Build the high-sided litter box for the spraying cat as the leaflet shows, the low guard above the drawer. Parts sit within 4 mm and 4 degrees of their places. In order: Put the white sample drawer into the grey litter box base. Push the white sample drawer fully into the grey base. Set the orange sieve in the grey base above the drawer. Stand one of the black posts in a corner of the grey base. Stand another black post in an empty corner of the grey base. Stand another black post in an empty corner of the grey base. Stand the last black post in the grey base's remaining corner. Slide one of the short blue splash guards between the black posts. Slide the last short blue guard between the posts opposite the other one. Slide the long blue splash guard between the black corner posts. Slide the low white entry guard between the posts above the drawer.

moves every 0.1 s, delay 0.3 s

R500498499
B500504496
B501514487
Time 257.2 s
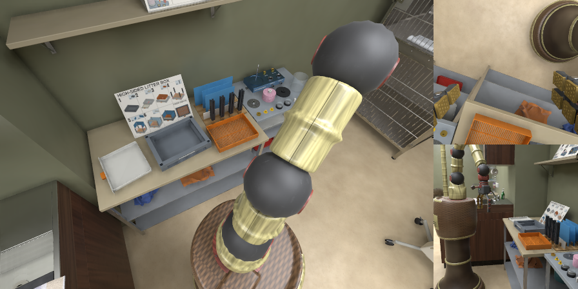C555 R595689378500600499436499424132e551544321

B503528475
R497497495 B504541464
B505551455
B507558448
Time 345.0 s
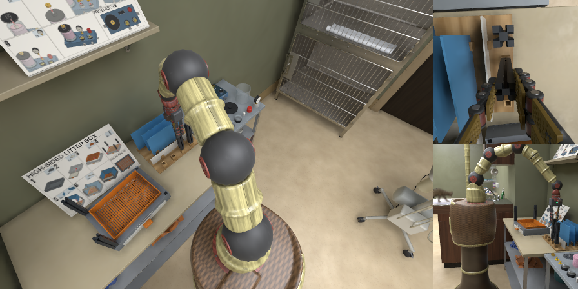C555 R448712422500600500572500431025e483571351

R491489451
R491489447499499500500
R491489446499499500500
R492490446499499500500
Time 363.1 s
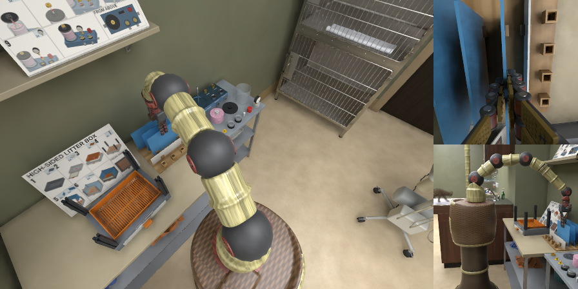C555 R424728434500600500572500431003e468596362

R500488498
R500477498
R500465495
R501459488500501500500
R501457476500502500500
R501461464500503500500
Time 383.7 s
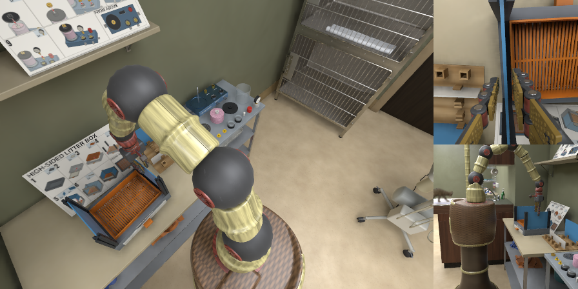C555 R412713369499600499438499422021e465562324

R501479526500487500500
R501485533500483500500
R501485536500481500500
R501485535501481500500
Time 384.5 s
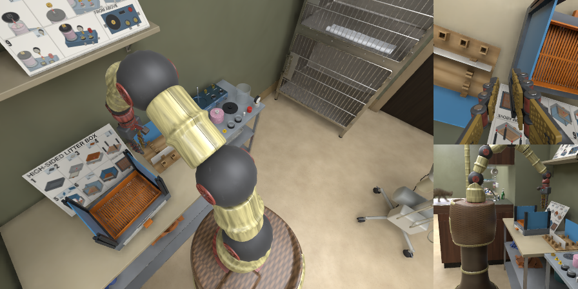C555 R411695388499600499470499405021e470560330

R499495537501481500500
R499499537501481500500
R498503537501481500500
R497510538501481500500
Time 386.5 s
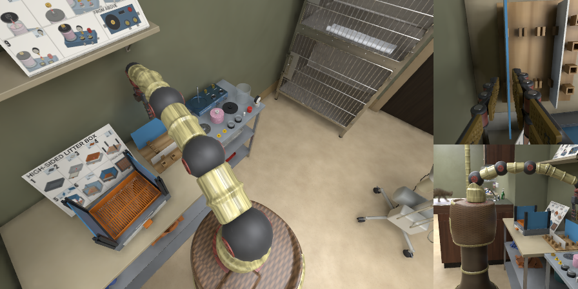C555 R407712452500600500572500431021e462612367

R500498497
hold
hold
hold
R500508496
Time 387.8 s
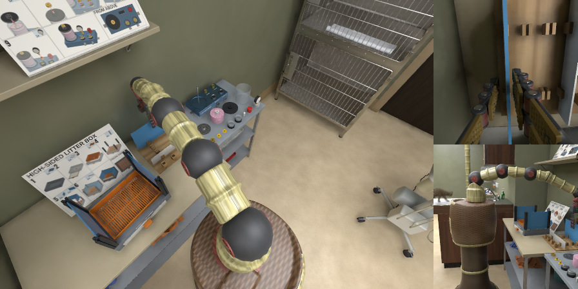C555 R406737451501600499572499430021e460628369

hold
hold
hold
hold
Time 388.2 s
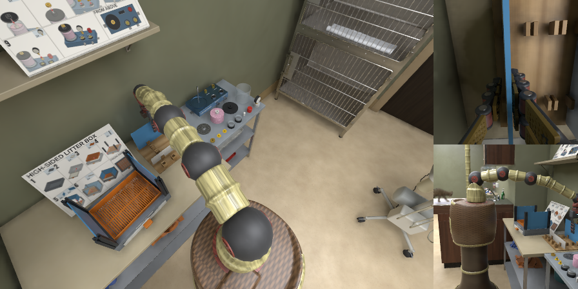C555 R406742451500600500572500430004e460633369

hold
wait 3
R501496497
R501488497
R501477497
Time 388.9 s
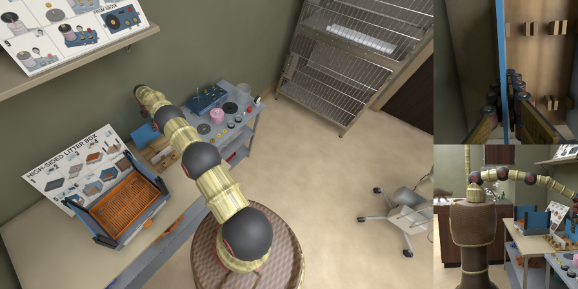C555 R406742451500600500572500430003e460633369

R503462495
R506452491
R510449484
R515452476500499500500
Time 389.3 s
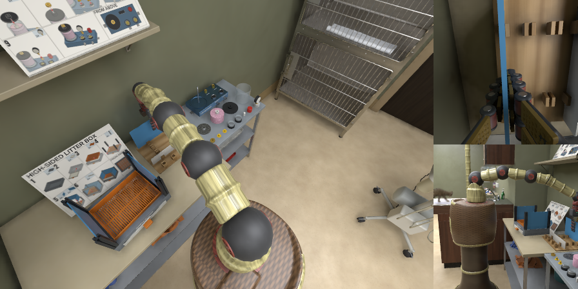C555 R407734450500600500572500430003e460624368

R518455472
R519456470499499499500
R519458468499499499500
R519460467499498499500
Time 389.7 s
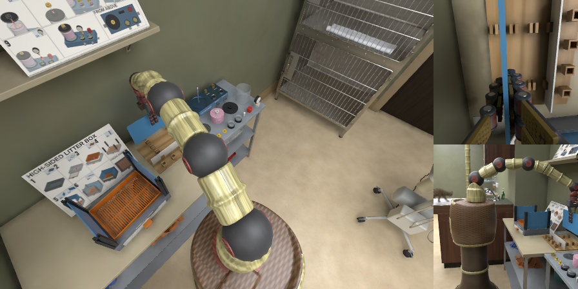C555 R412714442499600501573501431003e465598362

R519460466
R519461464
R516462461499499500500
R512465459499498500500
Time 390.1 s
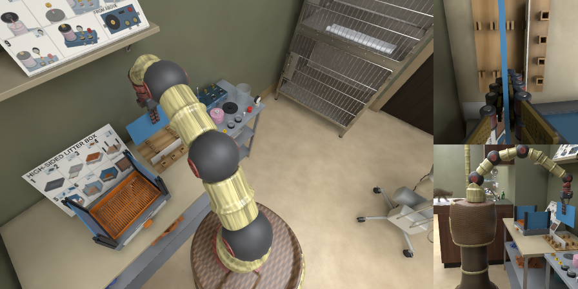C555 R421696427500600501574501433003e471576351

R504470456
R495476453499499499500
R485482452499498499500
R477487452
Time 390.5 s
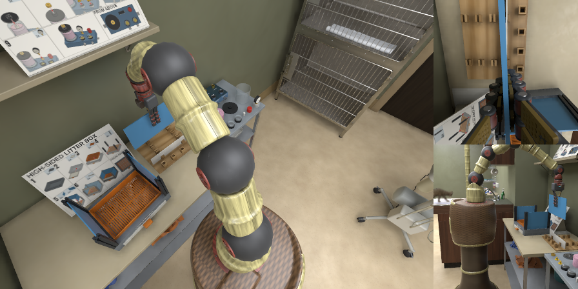C555 R424683410499600501575501434003e477560338

R472491454499499500500
R469494455499499500500
R468496457
R467497458499499500500
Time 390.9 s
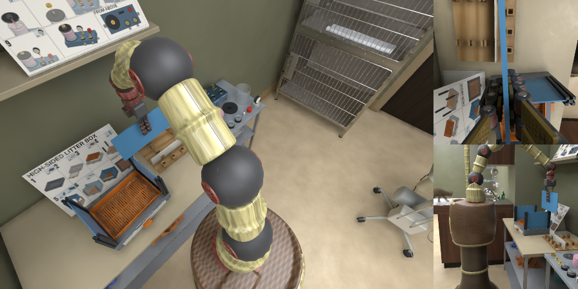C555 R416678393500600501576501435003e476553326

R465497459
R464498460499499501500
R463499462
R462500464499499501500
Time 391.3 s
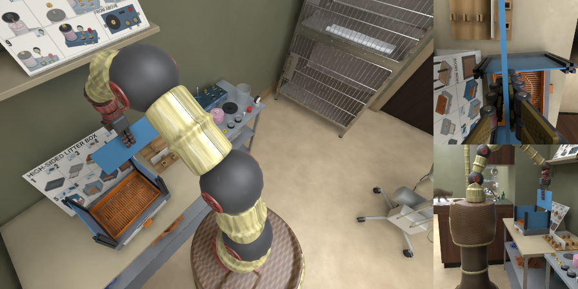C555 R400678373501600501577500436003e470552318

R460502467
R459503471500499501500
R458506481500499501500
R459507490
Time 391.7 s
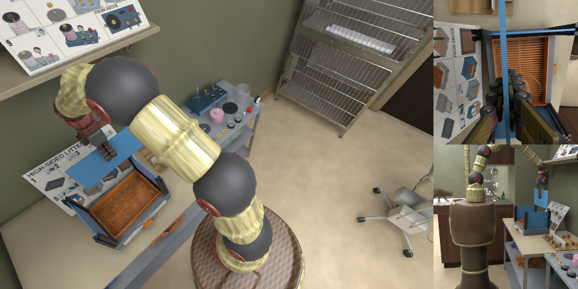C555 R385679360501600500578500437003e462554313

R468507499
R480505504
R492501503
hold
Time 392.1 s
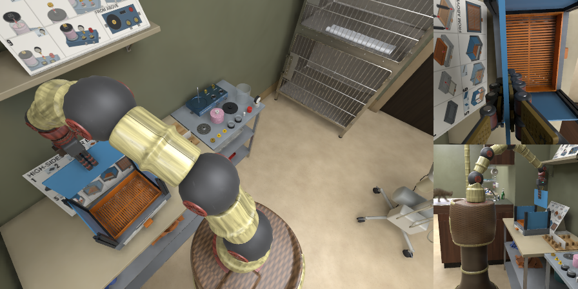C555 R367683355501600500578499438003e451563313

hold
Re491502505
hold
R501499501
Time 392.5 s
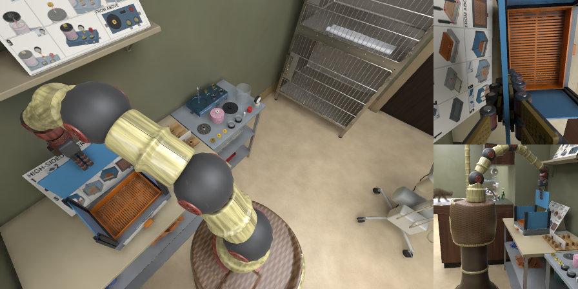C555 R365683355500600500578500438003e449564313

R502499501
R502500503499500499500
R502502505
R501505505
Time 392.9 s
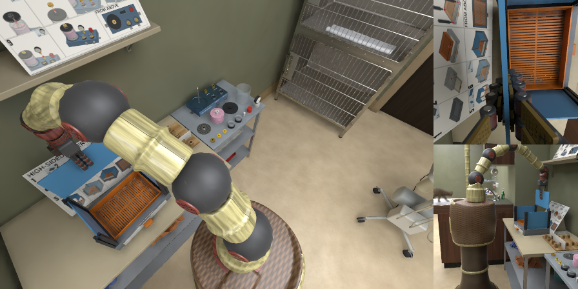C555 R365683355500600500578500438003e449564313

R501507503500500500500
R502508501
R502509500
R502514500
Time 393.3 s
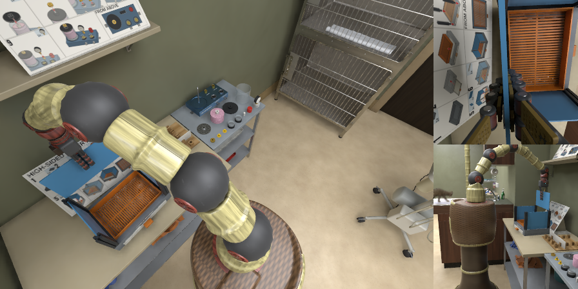C555 R365687357501600499578498438003e447566315

R502523500
R502534501
R502541501
R501544500
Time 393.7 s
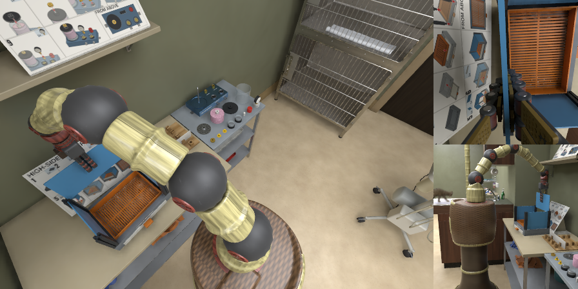C555 R365694357501600499578498438003e445570316

R501544500
R502543500
R502540500
R502531500
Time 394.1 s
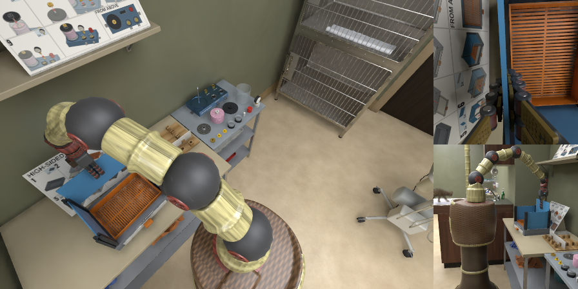C555 R365713357502600499578498438003e439580319

R502520500
R502508500
hold
hold
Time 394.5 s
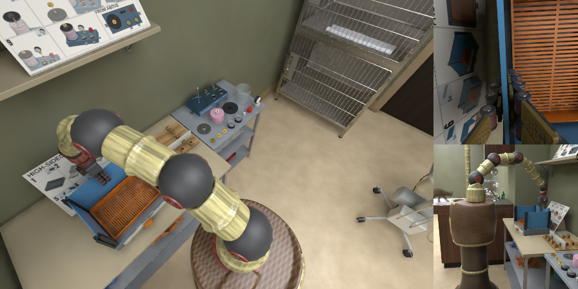C555 R365728357501600499578498438003e436589321

hold
R502500500499500499515
hold
R502501500500500500500
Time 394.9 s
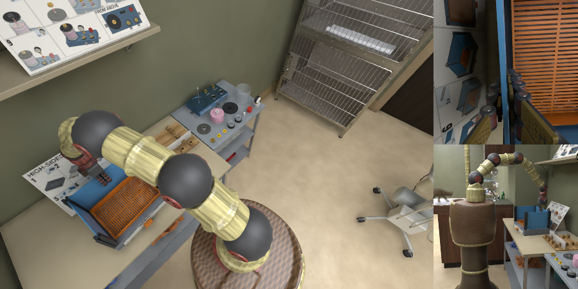C555 R365729357501600499578499438003e435590321

hold
hold
hold
R501497500
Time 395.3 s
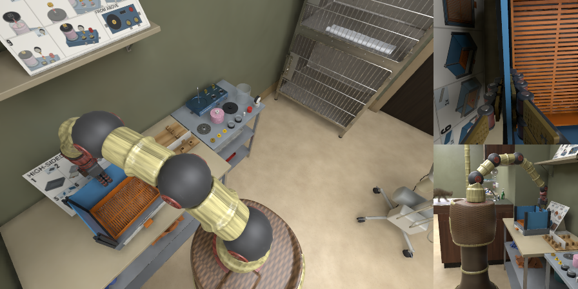C555 R365730357502600499578498438016e435591321

R501496500
R501488500
R501477500
R501463500
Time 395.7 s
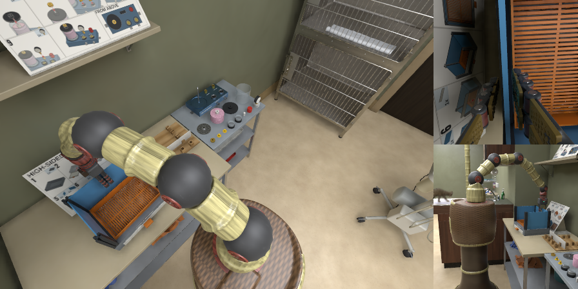C555 R365729357502600499578498438021e435590321

R503454499
R502452500
R503456501
R509467508
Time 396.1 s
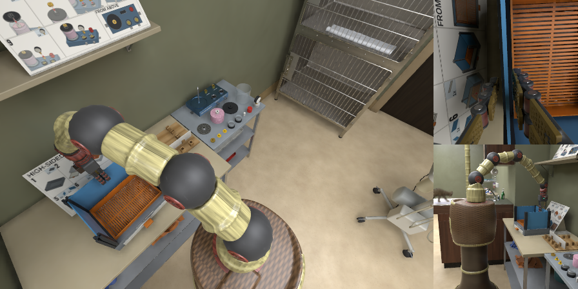C555 R365713357501600499578499438021e439581319

R516477516
R526484526
R534487533500501500500
R539488537500502500500
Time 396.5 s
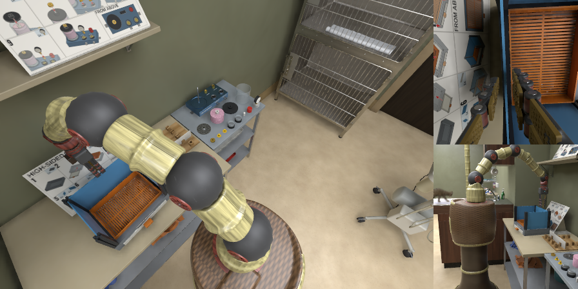C555 R368701361501600499578498438021e445573320

R540490537500502500500
R538494537
R538500537501501500500
R537506538501502500500
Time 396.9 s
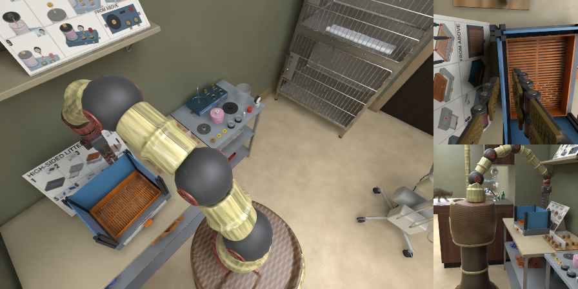C555 R385697377501600499577499436021e453568325

R537512537
R535521534
R531528532501502500500
R529532530
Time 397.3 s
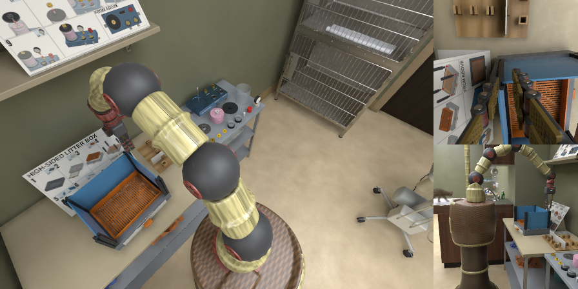C555 R400701393500600499576499435021e460568334

R529534529501502500500
R530533529501502500500
R531532529501502500500
R531530530
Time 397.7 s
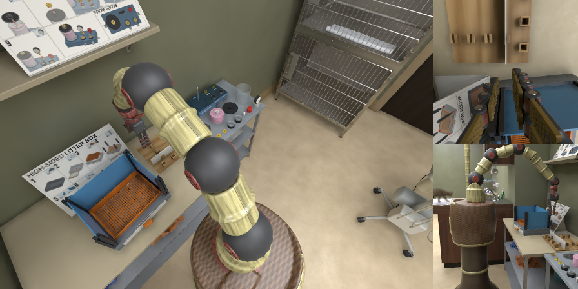C555 R411713404500600499574499433021e463576344

R531530529501501500500
R529529528
R526527525501501500500
R519521519
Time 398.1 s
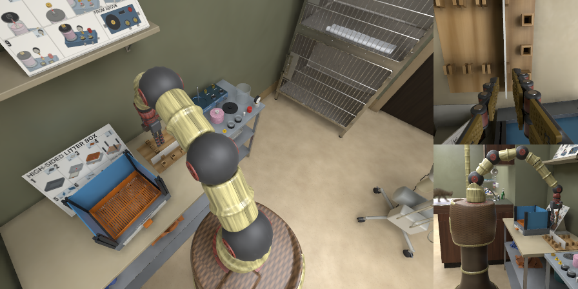C555 R424728417500600499573499431021e467586354

R513513512
R506505504
hold
R500498498501501500500
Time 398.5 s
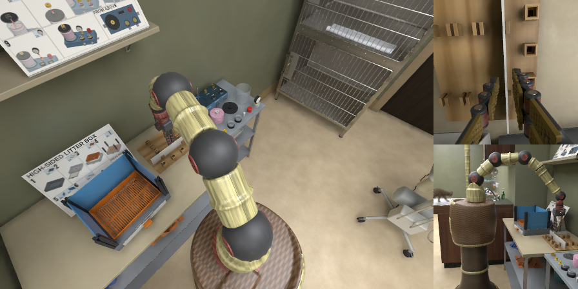C555 R433738425500600499572499431021e470595361

hold
hold
hold
R500498499
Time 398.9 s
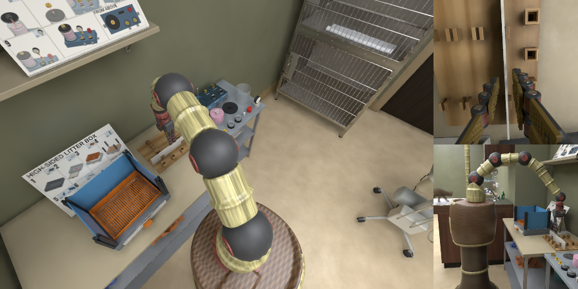C555 R433738426500600500572500430021e471595361

hold
R499497499
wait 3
R500507497
R500516496500499500500
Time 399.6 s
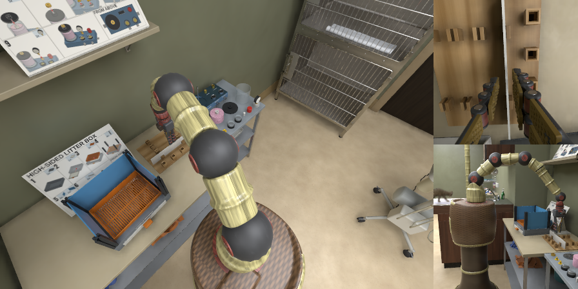C555 R433738426500600500572500430021e471595361

R500525496
R499526498501500500479
R500524497
R500517498
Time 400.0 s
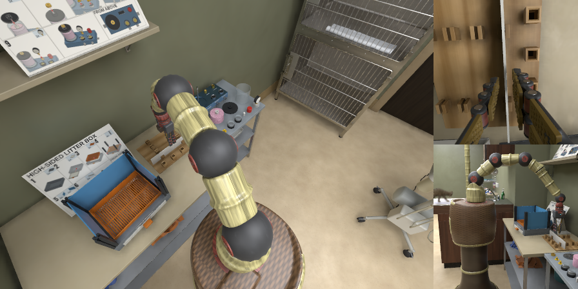C555 R433743426500600500572500431021e469600363

R501508499
hold
hold
R500498498
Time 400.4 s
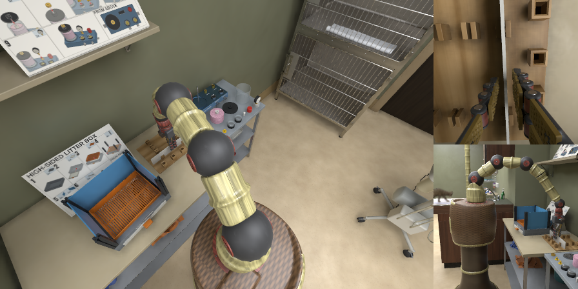C555 R433753425500600500572500431020e468606364

hold
hold
hold
hold
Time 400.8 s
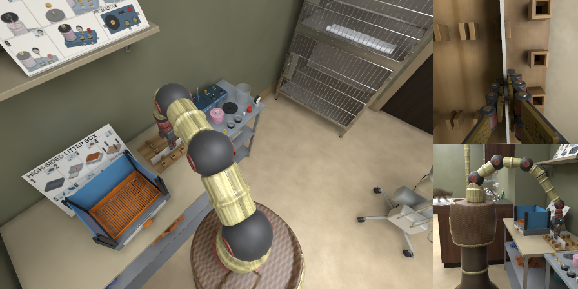C555 R432753426500600500572500431003e468606364

hold
R500497499
R500488499
R500475498
R502460495
R503450491
R505445486
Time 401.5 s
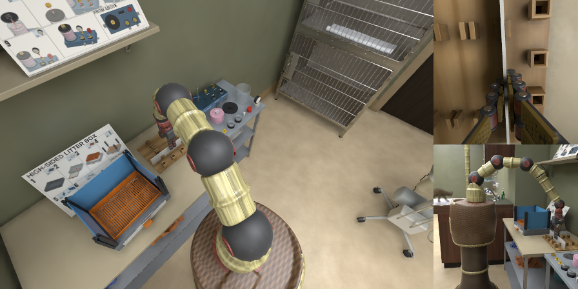C555 R433751425500600500572500431003e469602363

R506445482499499500500
R507446478
R507446477
R507446475
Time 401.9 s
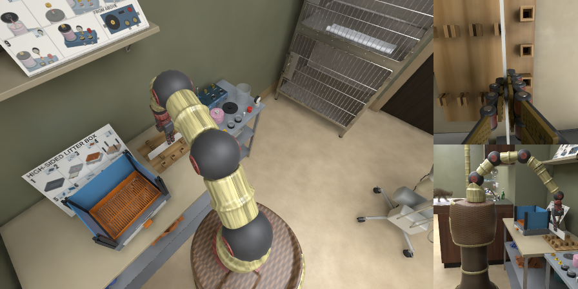C555 R434730421500600501572501431003e473584355

R506447473499499499500
R503450469
R498455465499498499500
R492464458
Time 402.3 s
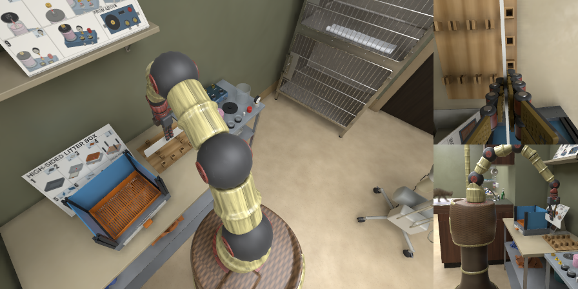C555 R437708412499600501573501431003e479565343

R487473451499498500500
R484481447499498500500
R483486446
R482490445499499500500
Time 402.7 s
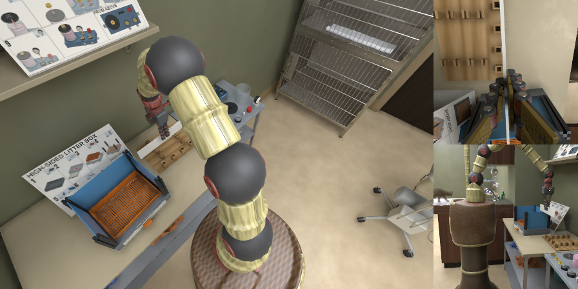C555 R435691396500600501574500433003e482552329

R482492445499498500500
R483493445
R483495445
R483498445499499501500
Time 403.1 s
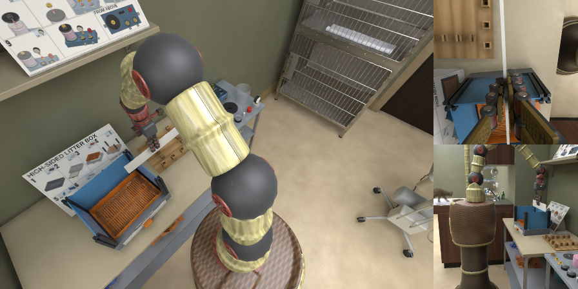C555 R428686374500600501575500434003e482546316

R483501446499498501500
R483505446
R483509447
R484514450499498500500
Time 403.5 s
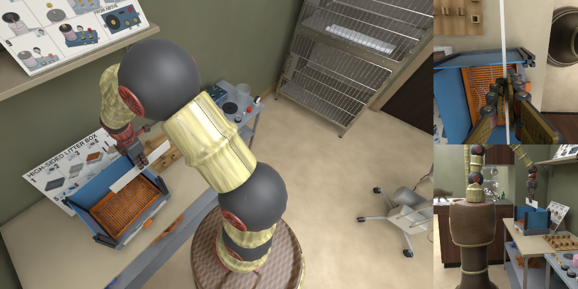C555 R419685348500600501577501436003e481543305

R487516454
R491514465
R494510476
R498505488
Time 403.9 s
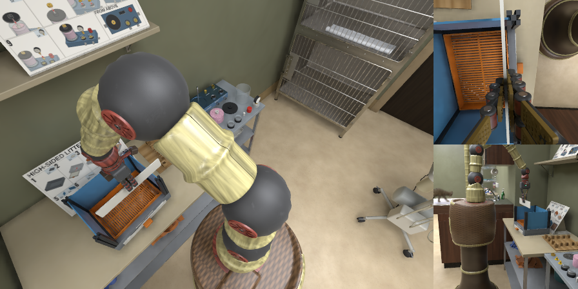C555 R412691327501600501578500438003e476544298

R500500497499499501500
R501498500
hold
hold
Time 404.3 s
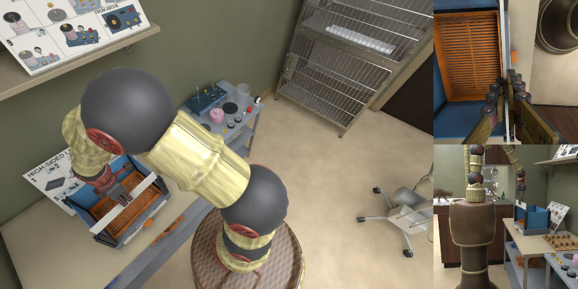C555 R410694321500600500579500438003e474545296

hold
R502498501
hold
hold
